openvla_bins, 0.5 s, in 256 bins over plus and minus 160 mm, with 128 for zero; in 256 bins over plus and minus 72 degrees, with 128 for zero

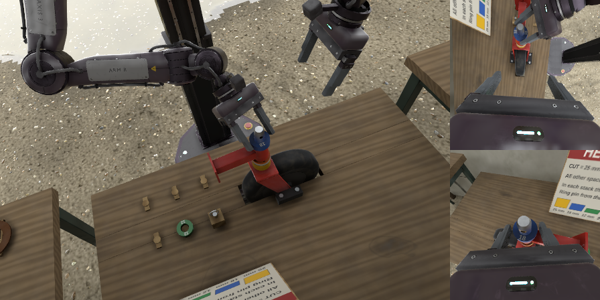R 82 -29 735, 55 81 22, -77 59 -24, 59. L 193 -164 645, -19 61 77, -32 -78 54, 100. Base. Camera 1614, -13 -52 -84

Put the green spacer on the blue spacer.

127 129 129 128 128 128 162 128 128 128 128 128 128 231 128 128 128
